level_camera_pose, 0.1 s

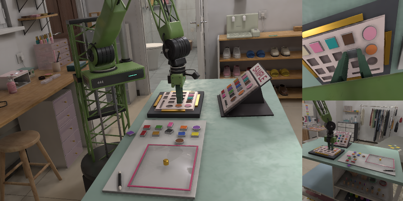R 84 468 1222, 0 100 0, -23 0 -97, 25. Base. Camera 495, -3 34 94, 100 10 0
R521617556500600500477500403025 B500500500

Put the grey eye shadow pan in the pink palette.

R521617555500600500477500403040
